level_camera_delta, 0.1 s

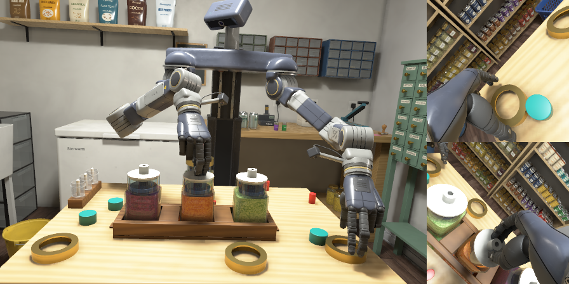R -27 207 696, 0 100 0, 31 0 -95, 19, tips 15 28 124, 24 63 126, 6 61 125, -10 42 56, -22 42 51. L 327 325 609, 0 100 0, 20 0 98, 96, tips 15 12 123, 24 -106 124, 6 -106 125, -10 -40 66, -21 -40 59. Base. Camera 1187, 1 19 98, 100 -5 0

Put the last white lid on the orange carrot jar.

R500497500500500500509t500495500i500506500m500507500l500500500 L500500500t500500500i500500500m500500500r500500500l500500500 B500500500
